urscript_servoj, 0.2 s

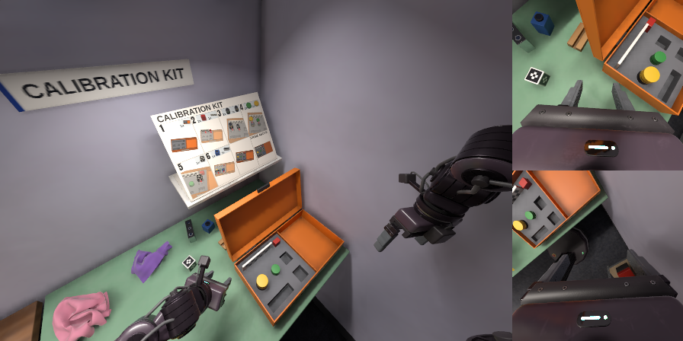R joints 23 124 -23 131 -71 26 122, 302 -413 323, 0 0 -100, 0 -100 0, 110. L joints -6 48 -47 130 -4 -56 44, 366 75 109, 55 -28 -79, -46 -89 0, 56. Torso joints 799. Base. Head -9 39. Camera 137 -14 742, 77 -12 -63, -15 -99 0
servoj([0.3947, 2.1698, -0.3981, 2.2881, -1.2350, 0.4475, 2.1275]) # right
rq_move(0) # right
servoj([-0.0978, 0.8425, -0.8270, 2.2729, -0.0702, -0.9812, 0.7680]) # left
rq_move(126) # left
set_torso([0.799])
set_base([0.000, 0.000, 0.0000])
set_head([-0.1495, 0.6796])

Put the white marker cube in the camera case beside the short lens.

servoj([0.3945, 2.1710, -0.3947, 2.2873, -1.2368, 0.4505, 2.1275]) # right
servoj([-0.1211, 0.9287, -0.6355, 2.2397, -0.3825, -0.8231, 0.9649]) # left
set_torso([0.798])
